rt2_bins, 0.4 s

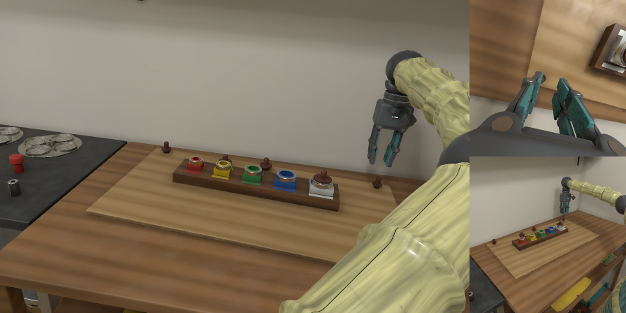R 897 -580 111, -1 1 -100, 4 100 1, 30. Base. Camera 15 -314 461, 90 13 -42, 18 -98 7

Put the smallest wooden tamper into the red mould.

0 134 118 105 128 128 128 187 128 128 128
